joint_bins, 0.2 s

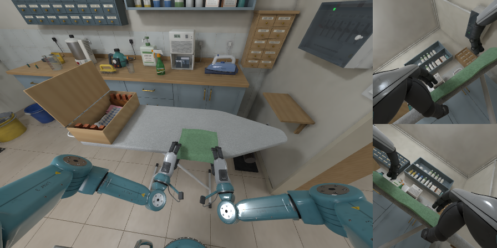R joints 55 28 -115 99 -58 -92 125, 478 -86 876, 86 15 -49, 50 -2 87, 58, tips 15 10 124, 21 83 125, 4 83 125. L joints 57 28 -117 98 -58 -89 128, 486 83 876, 85 -19 -50, -50 1 -86, 59, tips 15 -10 124, 21 -84 126, 4 -84 125. Torso joints 334. Base. Head 6 43. Camera 142 8 1395, 73 7 -68, 10 -99 0

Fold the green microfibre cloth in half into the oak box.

128 128 128 130 128 127 127 137 128 132 128 128 125 128 128 127 128 128 128 128 128 126 127 127 139 128 124 128 128 130 128 128 129 128 128 128 128 128 128 128
